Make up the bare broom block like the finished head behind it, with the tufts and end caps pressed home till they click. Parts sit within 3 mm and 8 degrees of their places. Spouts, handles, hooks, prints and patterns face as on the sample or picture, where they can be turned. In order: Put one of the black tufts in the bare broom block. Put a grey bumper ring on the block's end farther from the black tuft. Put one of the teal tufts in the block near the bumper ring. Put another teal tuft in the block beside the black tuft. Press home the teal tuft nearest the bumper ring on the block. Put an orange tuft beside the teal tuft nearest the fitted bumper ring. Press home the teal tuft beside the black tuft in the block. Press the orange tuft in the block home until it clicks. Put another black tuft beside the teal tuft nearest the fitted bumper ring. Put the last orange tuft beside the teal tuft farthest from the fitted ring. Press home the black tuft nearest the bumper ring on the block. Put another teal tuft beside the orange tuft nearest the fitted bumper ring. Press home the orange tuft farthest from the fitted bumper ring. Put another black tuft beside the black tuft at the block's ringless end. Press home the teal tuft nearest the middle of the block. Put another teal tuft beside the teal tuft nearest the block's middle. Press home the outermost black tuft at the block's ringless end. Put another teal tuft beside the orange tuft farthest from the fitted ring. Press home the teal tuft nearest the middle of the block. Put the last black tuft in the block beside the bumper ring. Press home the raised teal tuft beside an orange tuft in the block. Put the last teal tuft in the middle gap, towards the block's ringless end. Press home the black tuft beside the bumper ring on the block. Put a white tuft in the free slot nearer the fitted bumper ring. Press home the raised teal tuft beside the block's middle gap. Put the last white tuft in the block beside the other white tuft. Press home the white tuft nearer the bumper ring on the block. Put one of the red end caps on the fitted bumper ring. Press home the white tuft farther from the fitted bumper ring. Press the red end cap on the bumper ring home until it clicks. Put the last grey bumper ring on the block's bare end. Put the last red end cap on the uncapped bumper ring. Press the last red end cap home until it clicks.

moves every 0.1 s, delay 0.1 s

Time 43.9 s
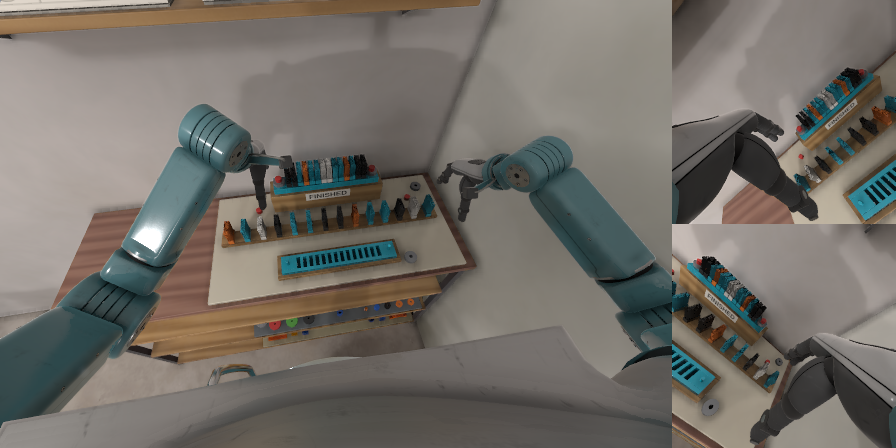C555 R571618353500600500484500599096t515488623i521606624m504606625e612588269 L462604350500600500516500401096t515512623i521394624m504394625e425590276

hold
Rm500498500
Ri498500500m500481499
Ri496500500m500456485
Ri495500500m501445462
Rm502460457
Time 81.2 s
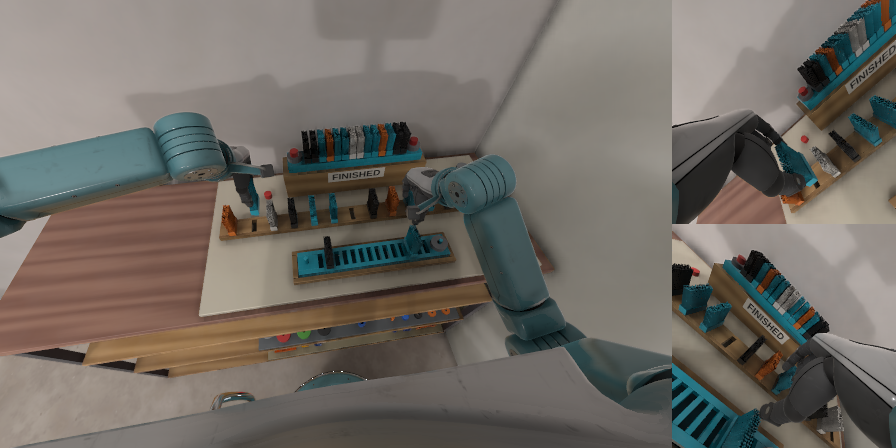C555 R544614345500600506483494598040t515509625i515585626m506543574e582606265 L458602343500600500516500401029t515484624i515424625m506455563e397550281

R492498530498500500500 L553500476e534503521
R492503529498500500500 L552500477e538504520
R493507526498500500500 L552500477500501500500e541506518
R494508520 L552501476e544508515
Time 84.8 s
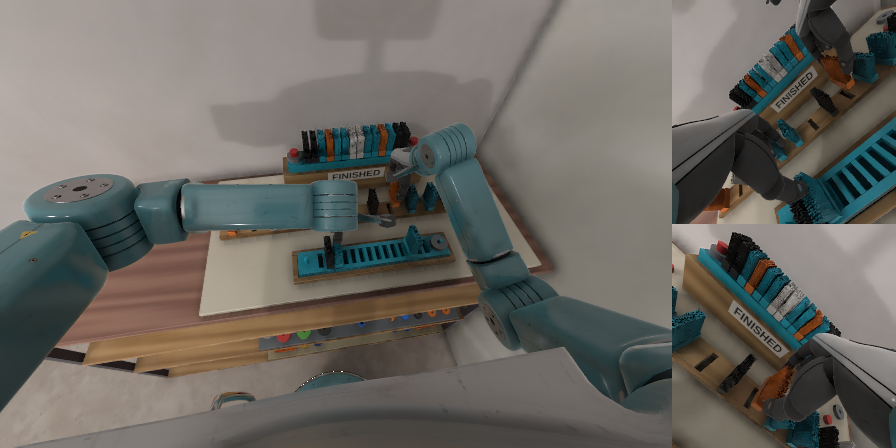C555 R540617363500600500485500599028t515516624i515575625m506543565e574601281 L502619334501600499515499401040t514492624i515416625m506456574e433562295

R500472502m500501498 L498504497
R500476501 L498495498
R500485500 L500493499t501500500
hold
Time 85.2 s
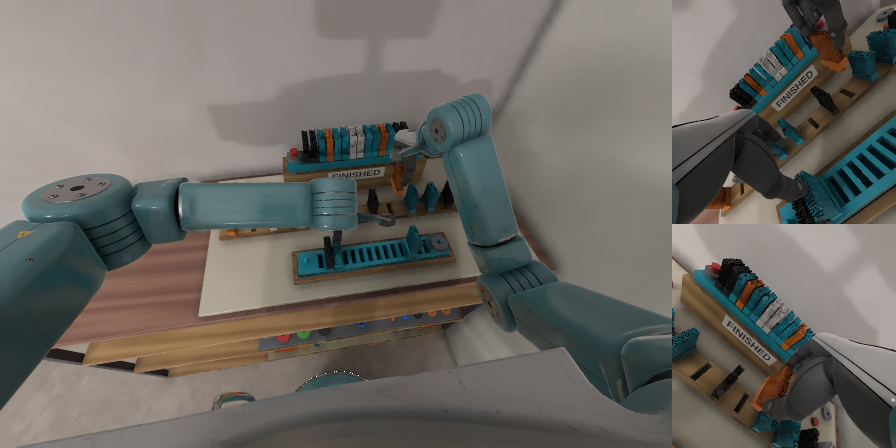C555 R539605362500600500485500599029t515516624i515575625m506544563e573598286 L501617333501600499515499401039t515490624i515416625m506456574e433561294

L500498499
Lt499500500
hold
R500500500
R500498496 L499496500
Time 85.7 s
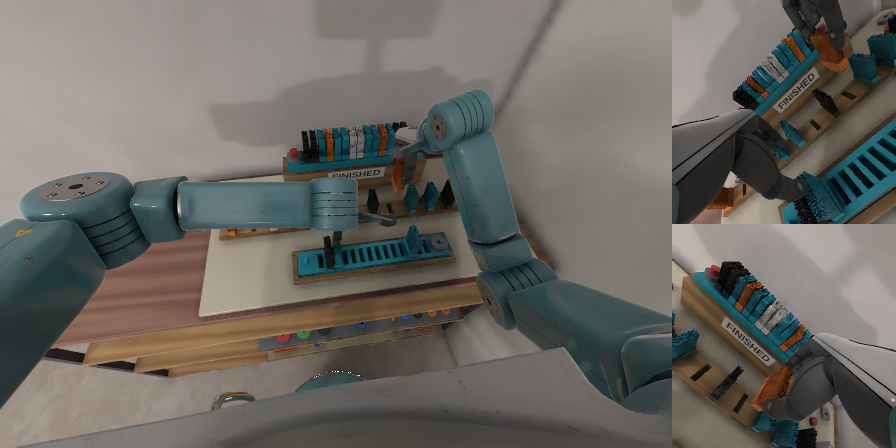C555 R539605362500600500485500599029t515516624i515575625m506544563e573597287 L501617333500600500515500401039t515490624i515416625m506456574e433561294

R501493489 L497489501
R502492475 L489485503
R503494459 L476486506e477488499
R504498448 L464490509e467488496
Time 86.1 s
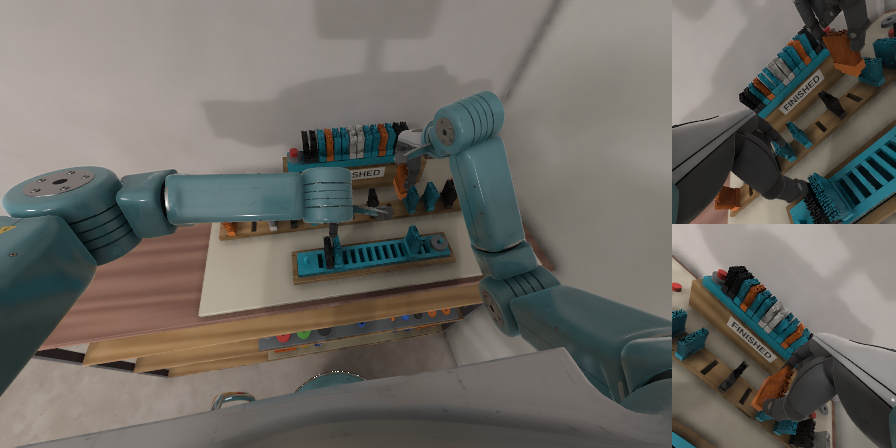C555 R540602355500600500484500599029t515516624i515575625m506544563e574598285 L498612334500600500515500401039t515490624i515416625m506456574e431559295

R505501445 L458494510e463491492
R504505451 L456497511e462494489
R503510462 L455498512e463494486
R502517476 L454499512e465494484
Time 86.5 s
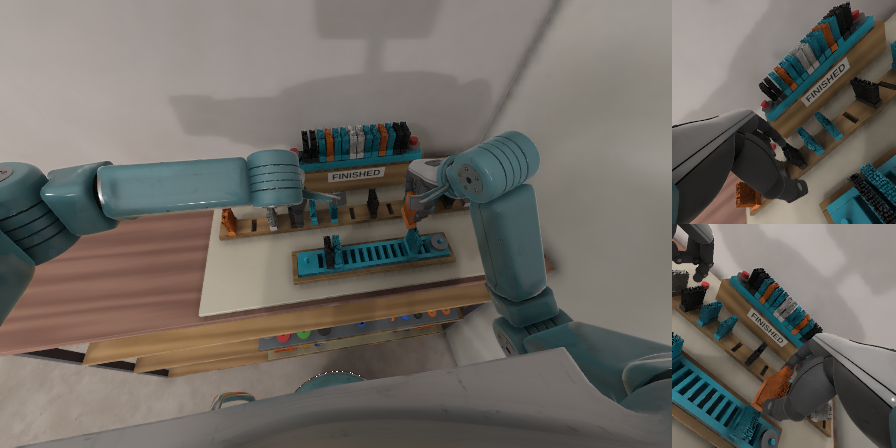C555 R542603333500600501484499599029t515516624i515575625m506544563e578605271 L480610338500600500515500401039t515490624i515416625m506456574e416555291

R501525490 L454500512e467494483
R500530498 L455501511500499500500e470495483
R500531500 L456501511e473495483
R500527500 L459502511
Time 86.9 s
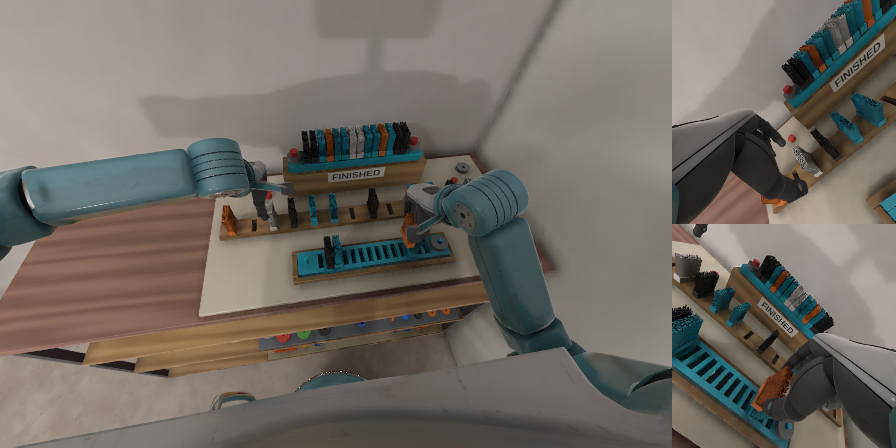C555 R542614329500600500484500599029t515516624i515575625m506544563e581608260 L460610343500600500516500401039t515490624i515416625m506456574e401553284

R500522500 L463503509
R500516500 L471505507
R500512500 L481507505
R500508500 L491507502
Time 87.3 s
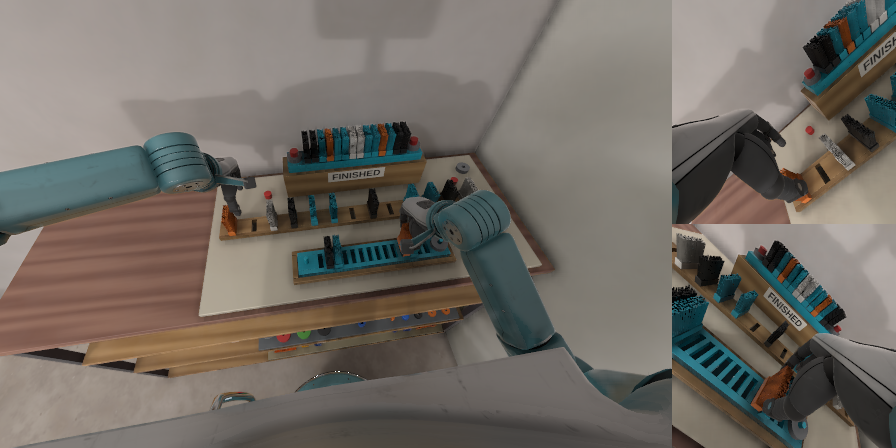C555 R542623329500600500484500599029t515516624i515575625m506544563e583609253 L446611346500600500516500401039t515490624i515416625m506456574e393552277

hold
hold
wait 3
L501500501
hold
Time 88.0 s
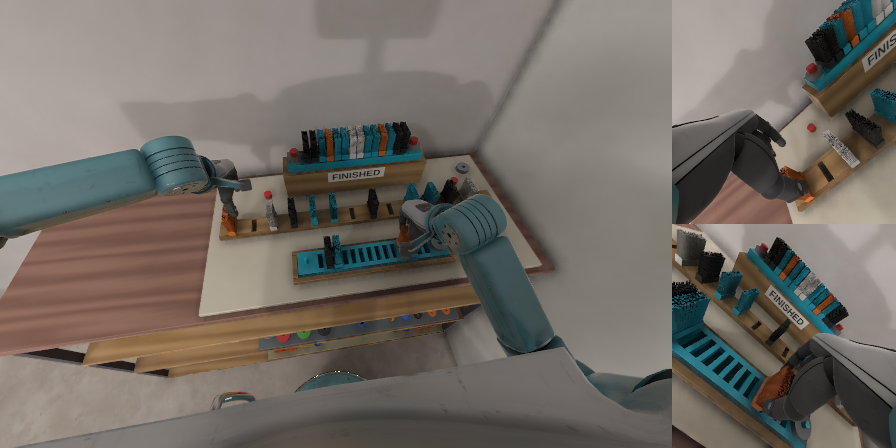C555 R542624329500600500484500599029t515516624i515575625m506544563e583609252 L445613347500600500516500401039t515490624i515416625m506456574e392552276

hold
hold
R500501500t500508499i501492499
Rt500501500i500499500
Rt500499500i500501500
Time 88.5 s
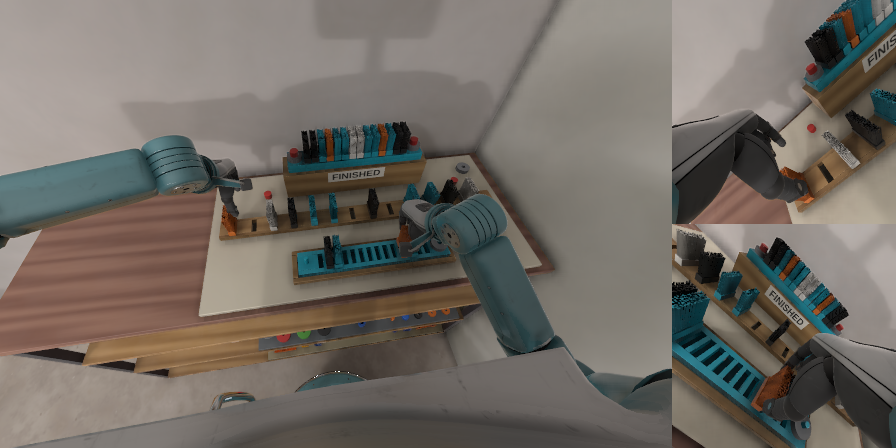C555 R542624329500600500484500599029t515516624i515575625m506544563e583609252 L445613347500600500516500401039t515490624i515416625m506456574e392552277

R500499500t500499500i500502500
R500498500t500498500i500502500
R500496500t500497500i500502500
R500490500t500494500i500506500m500499504
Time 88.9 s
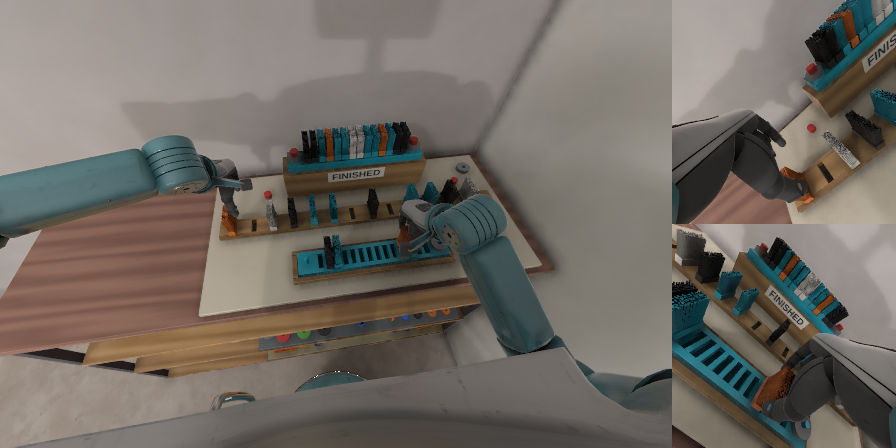C555 R542624329500600500484500599033t515514624i515578625m506544563e583609252 L445613347500600500516500401039t515490624i515416625m506456574e392552277

R500484501t500496500m500499506
R499483507m500501507
R498486514m500500506
R497493522m500500505 L500500500
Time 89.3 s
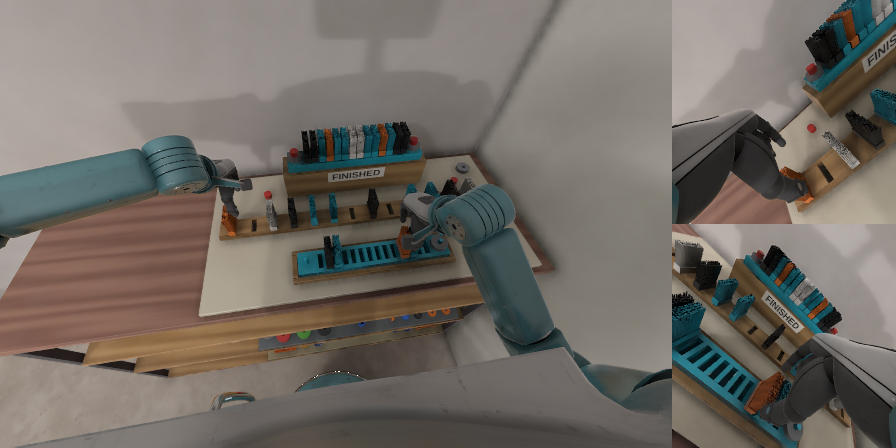C555 R542618330500600500484500599040t515509624i515583625m506544568e582608256 L445613347500600500516500401039t515490624i515416625m506456574e392552277

R497500526t500501500
R498507518m500500502
R499511507
R500512501
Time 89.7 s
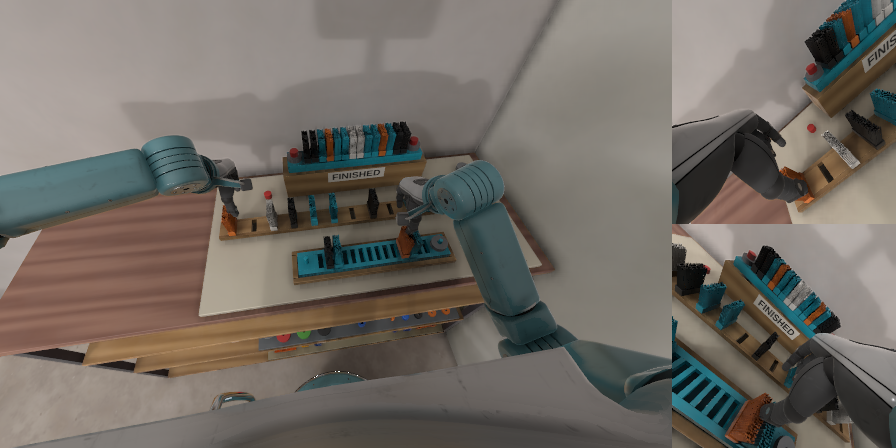C555 R541618339500600499484501599039t515509624i515584625m506544573e579607264 L445613347500600500516500401039t515490624i515416625m506456574e392552276

R500514499
R501515499t501502500
R501513499
R501504498
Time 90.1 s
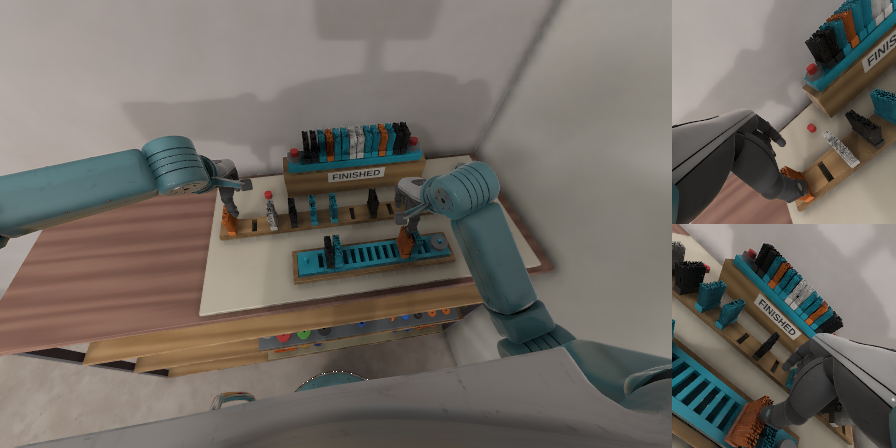C555 R541619340500600499484501599041t514507624i515584625m506544574e579607265 L445613347500600500516500401039t515490624i515416625m506456574e392552277

R501495498t501503501
R500493499t501503501
R500494499t500501500
Rt500499500
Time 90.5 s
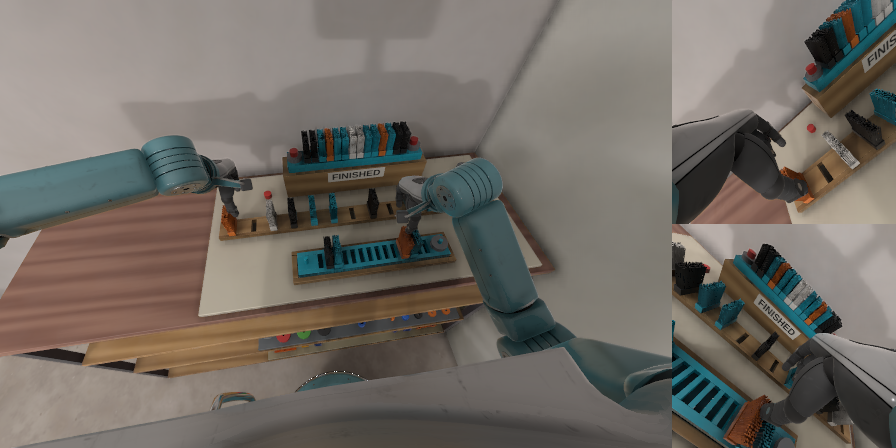C555 R541617339500600499484501599039t515510624i515584625m506544574e579607265 L445613347500600500516500401039t515490624i515416625m506456574e392552276

hold
R500500501 L499500500
R496496506 L495496499
R490492514 L490493498
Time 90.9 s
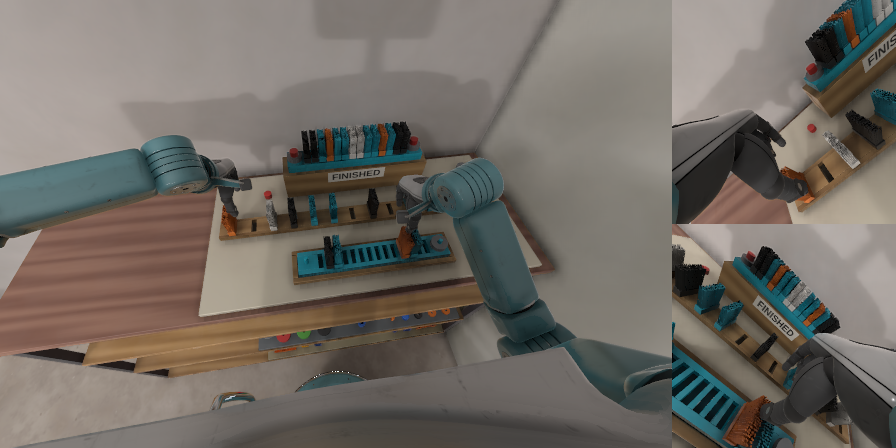C555 R541617340500600500485500599039t515509624i515584625m506544574e579607265 L444612347500600500516500401039t515490624i515416625m506456574e392552277

R481492526 L484498498
R474496537 L482506498
R473502539e481487532 L483513497
R476508534e491486527 L485516498
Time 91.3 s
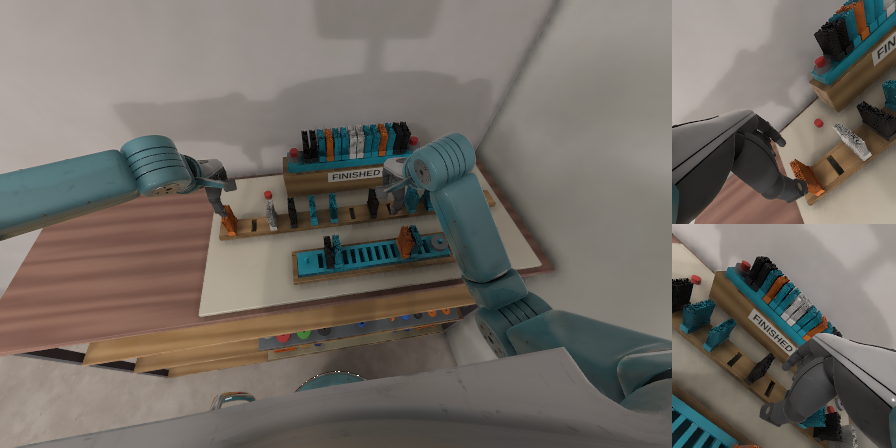C555 R532614352500600499485501599039t515509624i515584625m506544574e572604275 L438613346500600500516500401039t515490624i515416625m506456574e388552273

R485511523e497491516 L491516498
R493512511 L497513499
R498508503 L500507500
hold
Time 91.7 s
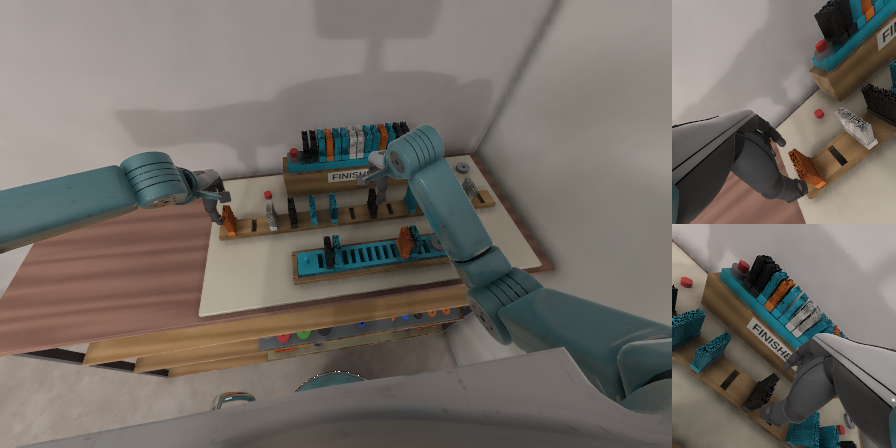C555 R526619360500600499484501599039t515509624i515584625m506544574e569600283 L435619345500600500516500401039t515490624i515416625m506456574e387554270

R500501500
hold
R500502500 L500502500
R500509500 L500509500e502501502
R501516500t500502500i500497500 L500516500t500498500i500503500
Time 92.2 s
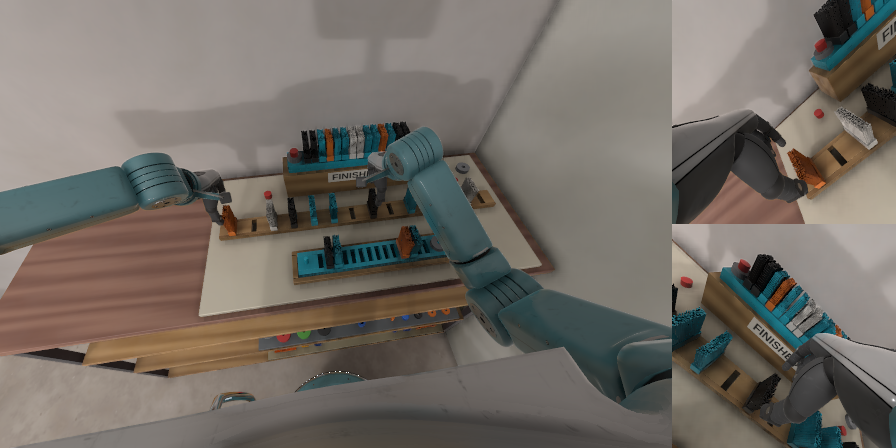C555 R526619360500600500484500599039t515509624i515584625m506544574e569600283 L435619345500600500516500401039t515490624i515416625m506456574e387554271

R500519500t500508500i500491500 L500519500t500492500i500509500
R500517500t500502500i500496500 L500518500t500499500i500501500
R500511500t500505500i500495500 L500511500t501494500i501505500m500500499
R500505500t500510499i501491499m500500497 L500505500t501489499i501510499m500500497
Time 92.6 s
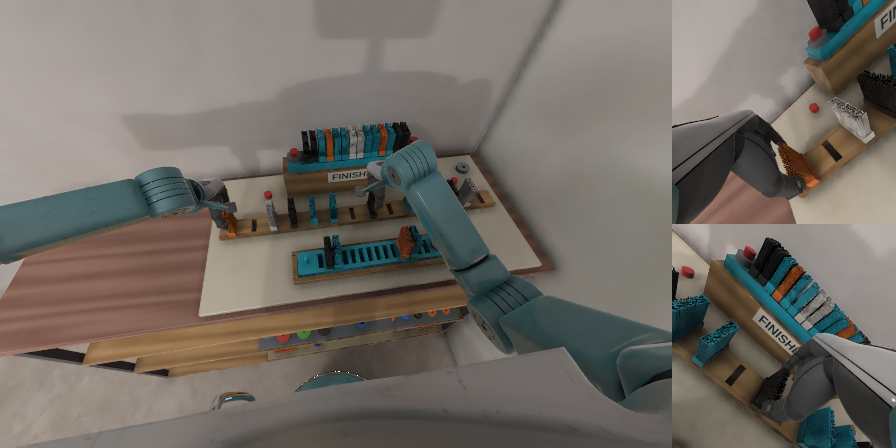C555 R526626360500600500484500599032t515514625i515578625m506544574e570602280 L435626345500600500516500401032t515486624i515421625m506456574e388557271

R500502500t501517498i502484498 Lt501483498i502517498
Rm500500497 Lm500500497
Rt502517497i502484497m500500497 Lt501484497i502516497m500500497
R500498500m500500497 L500498500i501516497m500500497
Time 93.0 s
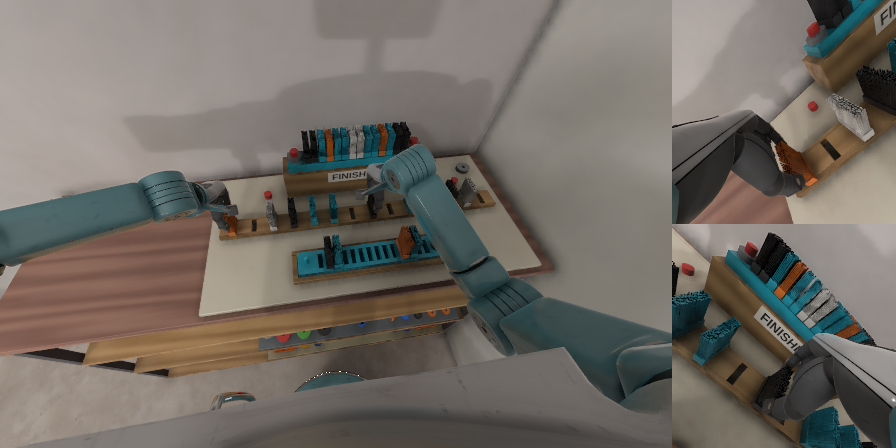C555 R526628360500600500484500599029t515516624i515576625m506544571e570602280 L435628345500600500516500401028t515483624i516424625m506456571e389558271

R500491500m500500497 L500491500m500500497
R500480501t501516497m500500497 L500480500m500500497
R500466500 L500466500
R500457500m500500497 L499457500m500500497e494476501
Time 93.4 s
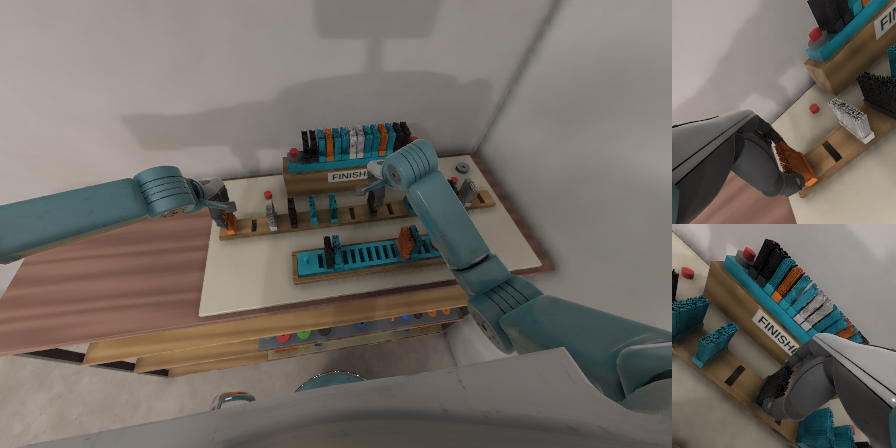C555 R526624360500600500484500599028t515517624i516576625m506544567e569601281 L435623345500600500516500401028t515483624i515424625m506456567e388556271

R500457500 L499458500e495477501
R500465500500499500500e502487518 L500465500
R500480500m500501498e505491512 L500480500m500499498
R500493500
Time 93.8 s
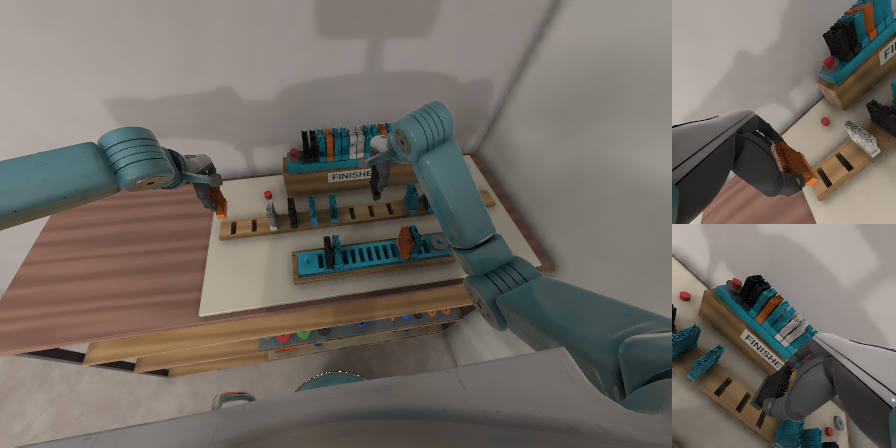C555 R526607360500600500484500599028t515517624i516576625m506544564e569597288 L435607345500600500516500401028t515483624i515424625m506456564e385548271

L500499500
hold
R501499500
R504496496
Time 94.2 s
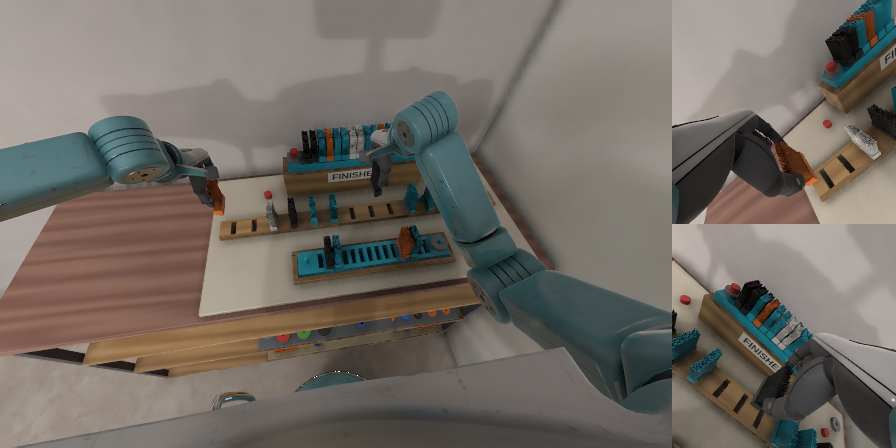C555 R526605360500600500484500599029t515517624i516576625m506545563e569596289 L435605345500600500516500401029t515483624i515424625m506455563e385547271

R509493490
R519493478500501500500
R528496468
R532498463
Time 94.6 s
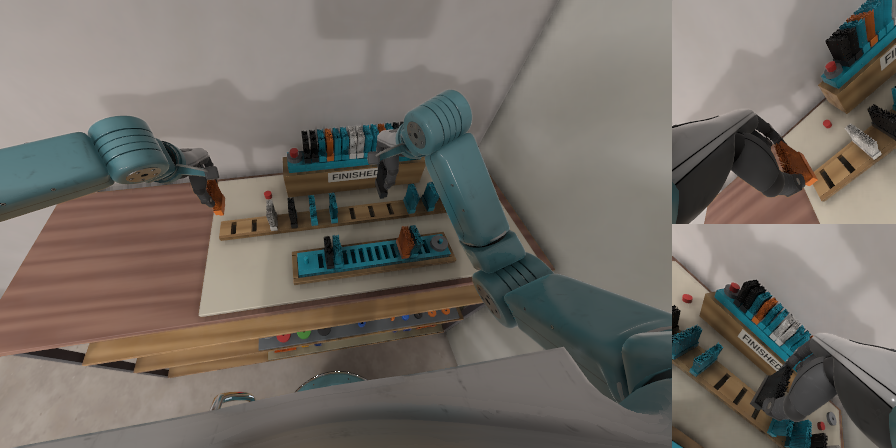C555 R531602355500600500484500599029t515517624i516576625m506545563e573597287 L435605345500600500516500401029t515483624i515424625m506455563e385547271

R533500462
R533501463
R531503465499501500500
R525508472
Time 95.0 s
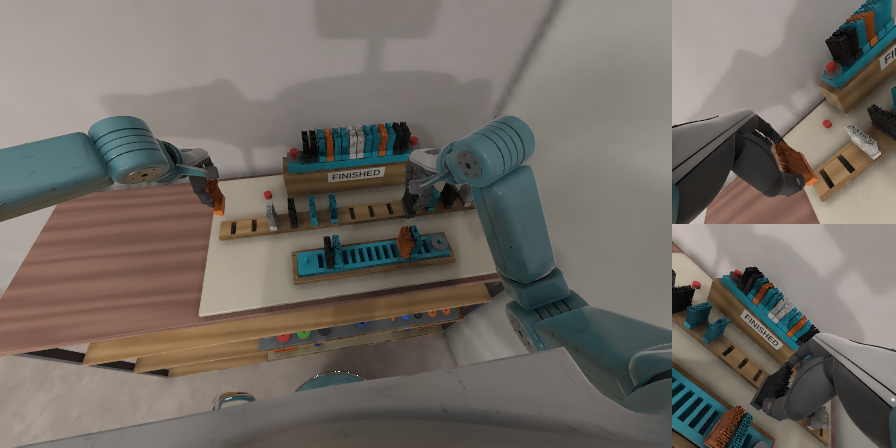C555 R545602340500600501484499599029t515517624i516576625m506545563e585601275 L435605345500600500516500401029t515483624i515424625m506455563e385547271

R517513480
R509520490
R503527497
R501530500
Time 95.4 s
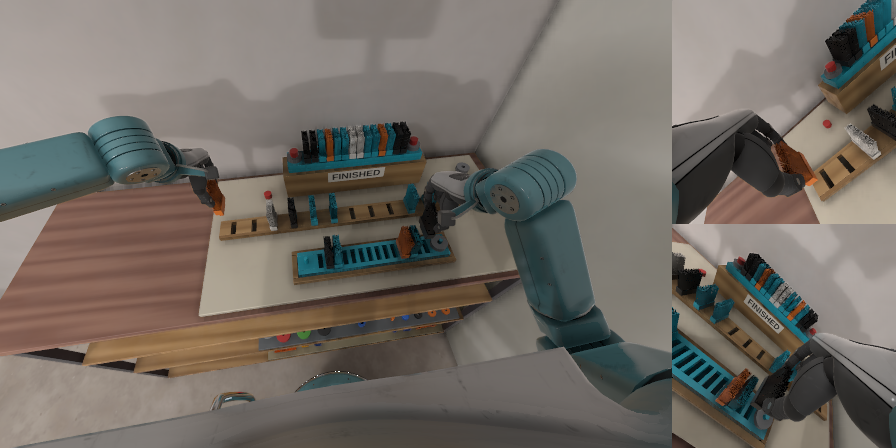C555 R552607331500600500485500599029t515517624i516576625m506545563e592603262 L435605345500600500516500401029t515483624i515424625m506455563e385547271

R500530500
R499525499
R500519499
R500514500
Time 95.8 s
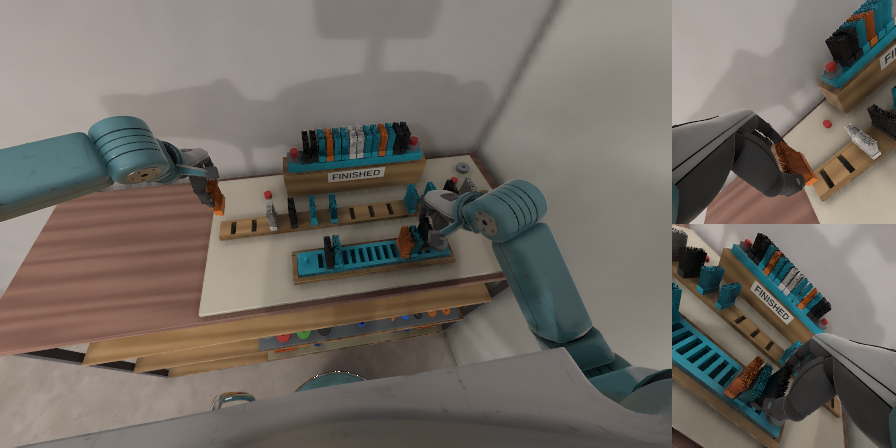C555 R552620331500600500485500599029t515517624i516576625m506545563e592605254 L435605345500600500516500401029t515483624i515424625m506455563e385547271

R500510500
R500506500
hold
hold
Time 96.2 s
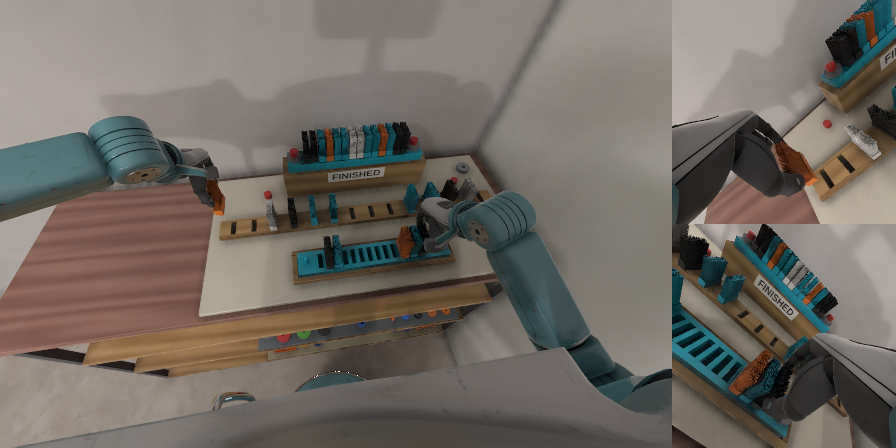C555 R553624331500600500485500599029t515517624i516576625m506545563e592605251 L435605345500600500516500401029t515483624i515424625m506455563e385547271

hold
R500500500t501508499i501492499
Rt500499500i500499500
Ri500501500
Rt500499500i500502500
R500498500t500499500i500502500
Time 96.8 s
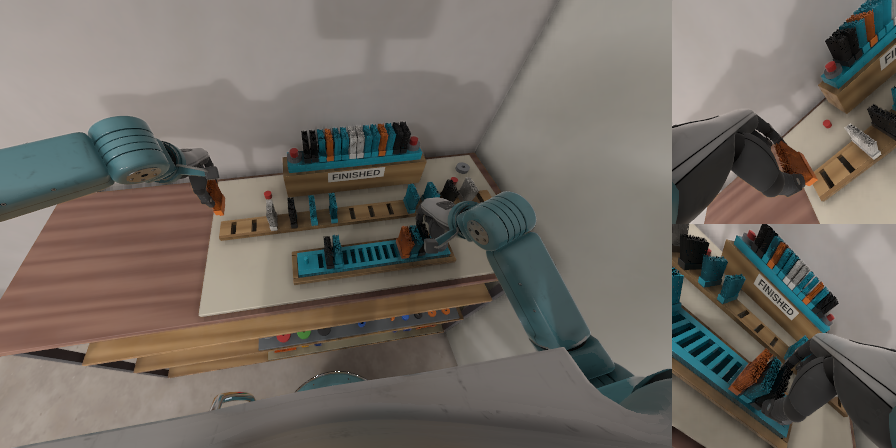C555 R553624331500600500485500599032t515514624i516577625m506545563e592605251 L435605345500600500516500401029t515483624i515424625m506455563e385547271

R500496500t500498500i500502500
R500490500t500494500i500506500m500499504
R500485501t500495500m500498507
R499483507t500497500m500499508
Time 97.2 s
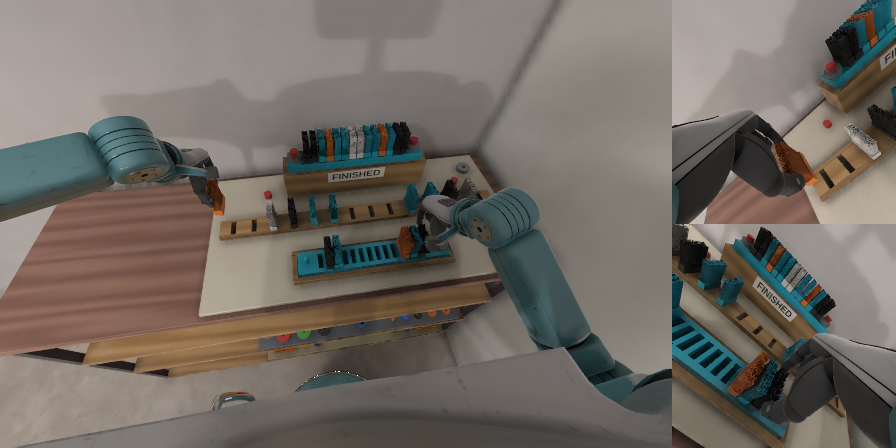C555 R553621331500600500485500599037t515511624i516582626m506544565e592605252 L435605345500600500516500401029t515483624i515424625m506455563e385547271

R498485514m500500506
R496493523m500501504
R495500527m500500503
R497507518m500500502
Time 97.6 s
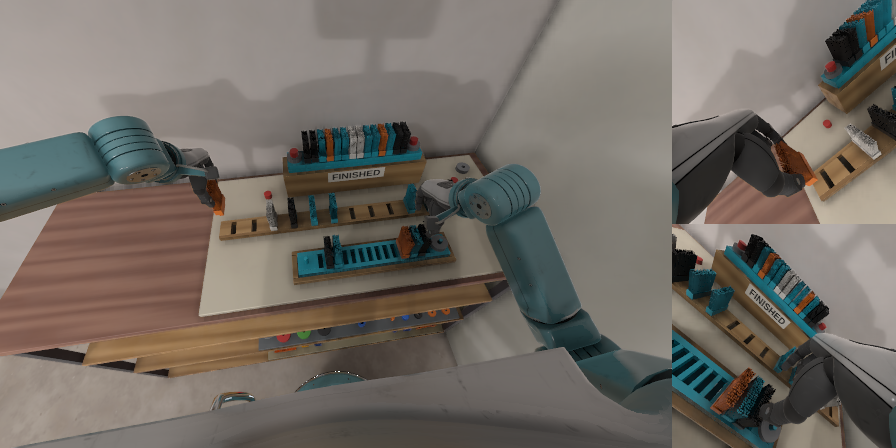C555 R551617338500600500485500599040t515509624i516584625m506544573e591604260 L435605345500600500516500401029t515483624i515424625m506455563e385547271

R499511506
R500512500
R500514499
R501515499
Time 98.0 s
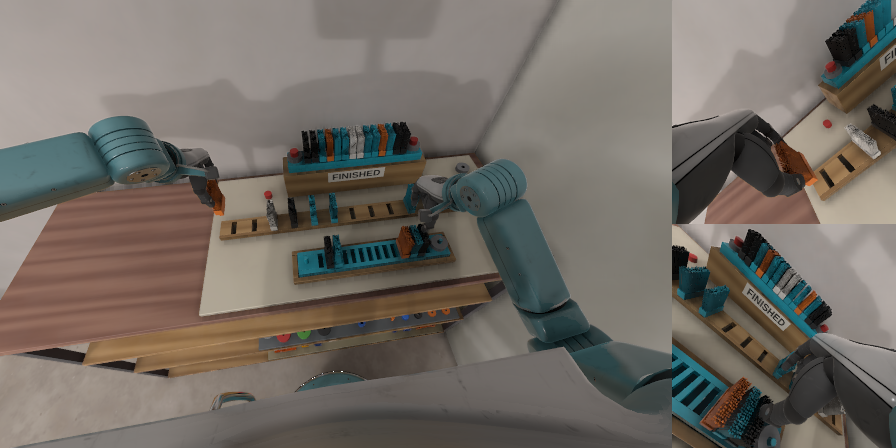C555 R551619342500600500485500599041t515508624i516584625m506543574e589604264 L435605345500600500516500401029t515483624i515424625m506455563e385547271

R501513498t500502501
R501504498
R501495498
R501493499t500501501
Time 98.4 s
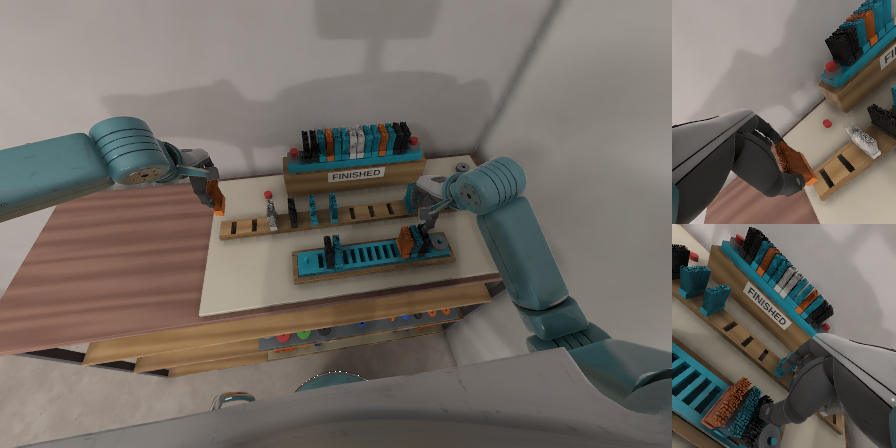C555 R551619341500600498485502599039t515509625i516584625m506543574e589604264 L435605345500600500516500401029t515483624i515424625m506455563e385547271

hold
Rt500500499
hold
R500499501 L501500500
R500497504t500499500 L507496498
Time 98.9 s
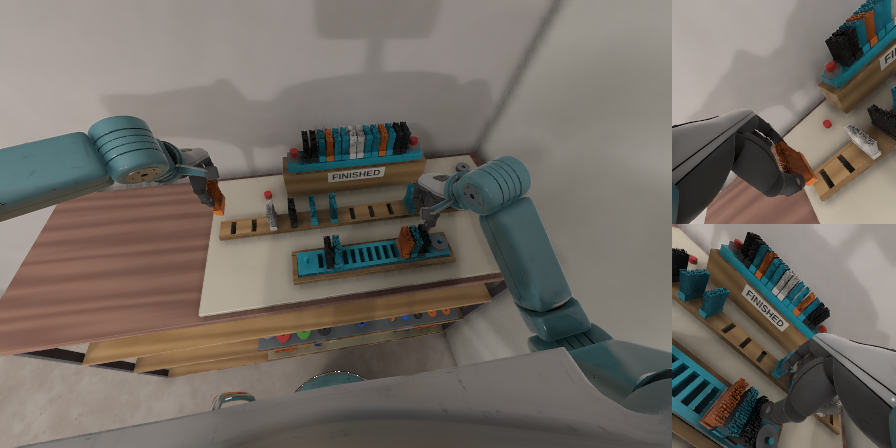C555 R551617341500600500485500599039t515510624i516584625m506543574e589604264 L435605345500600500516500401029t515483624i515424625m506455563e385547271

R501494509 L516493496
R502494515 L530493491
R502495521 L543496487
R502496527 L549499485t500484498
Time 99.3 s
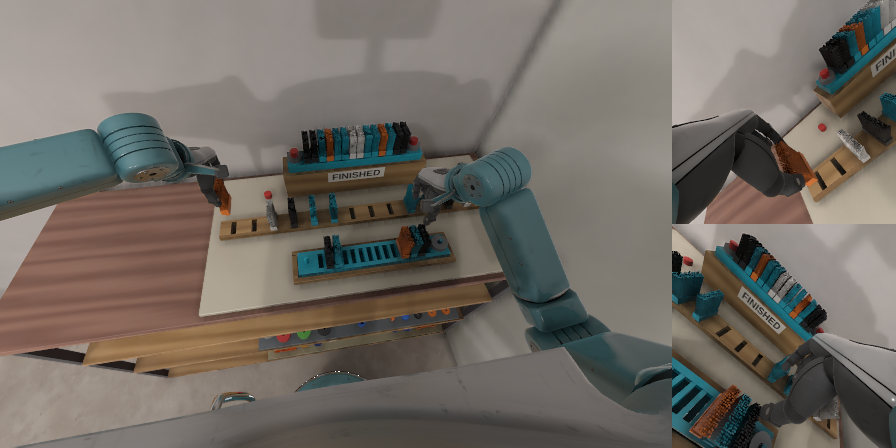C555 R551615345500600500485500599040t515509624i516584625m506543574e589603268 L442602343500600500516500401029t515483624i515424625m506455563e388547273

R502498530500499500500 L550500485e529502525
R502502529 L551500485
R502506526 L551499485
R501508521501500500500 L551500484
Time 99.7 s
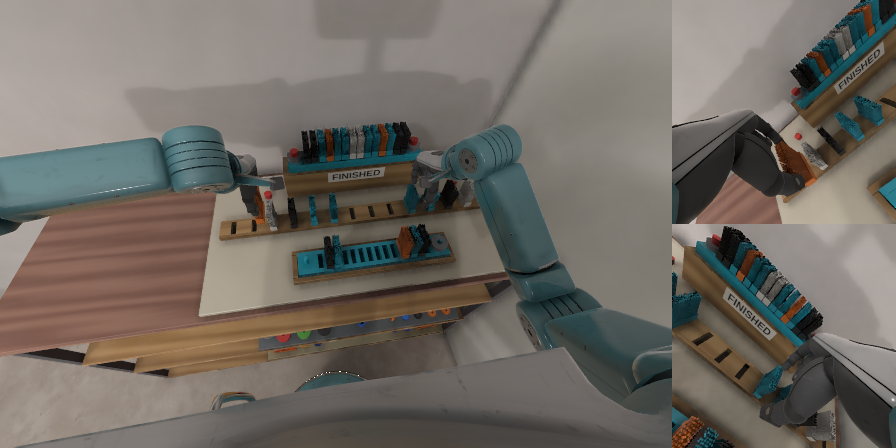C555 R552615357500600499485501599040t515509624i516584625m506543574e586600277 L463602337500600500516500401029t514483624i515424625m506455563e399548284

R501507516 L550500484
R501505510 L550501484500501500500e544503519
R500504504 L550501485
R500503501 L550501485
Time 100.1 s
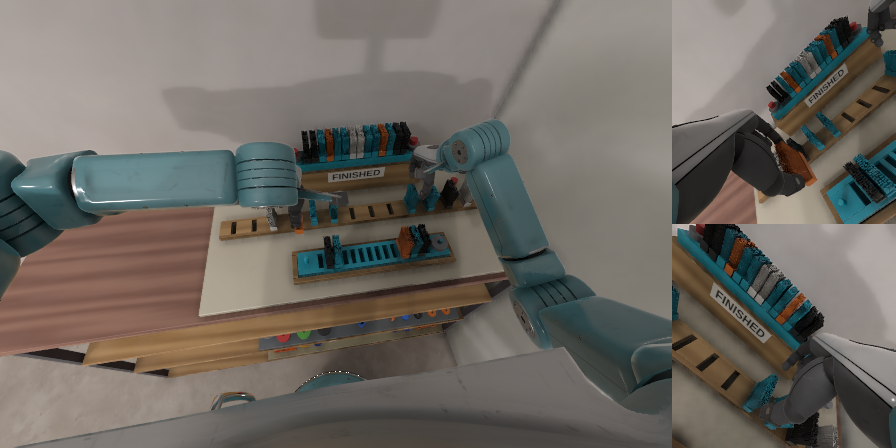C555 R552617364500600500484500599040t515509624i516584625m506543574e585598280 L485602330500600500516500401029t514483625i515424625m506455563e416551293

L548502485
R501501500 L538507488
L526513492
R500501500 L513521496e513508499
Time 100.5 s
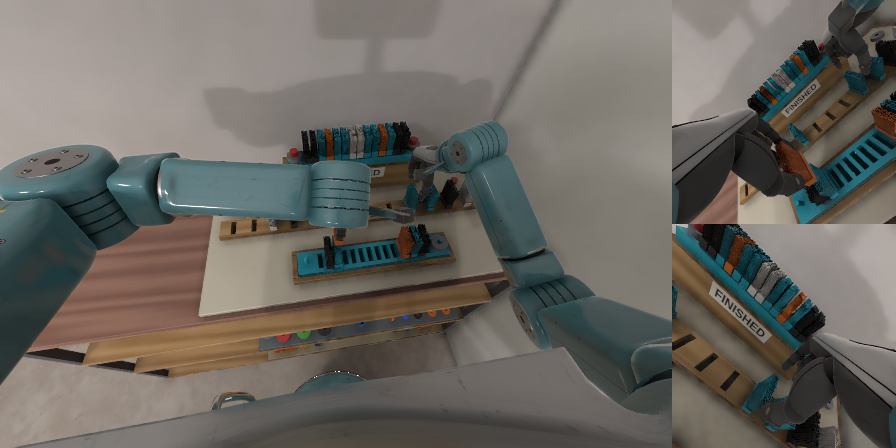C555 R552618364500600500484500599040t515509624i516584625m506543574e584598280 L505603324500600500515500401029t514483625i515424625m506455563e435554297

L504526499
R500501501 L500529500
L500530499
L500525500
